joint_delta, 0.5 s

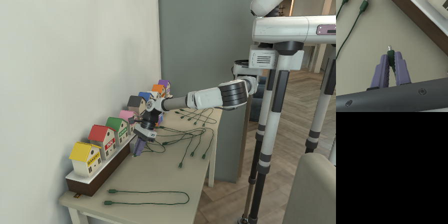R joints -88 101 107 109 -62 -67 -91, 678 374 94, 26 43 -86, 86 -50 0, 12. Torso joints 666. Base. Camera 257 1086 642, 32 -86 -40, -94 -34 -3

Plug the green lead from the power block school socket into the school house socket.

R468518481530407678892488 B500500500
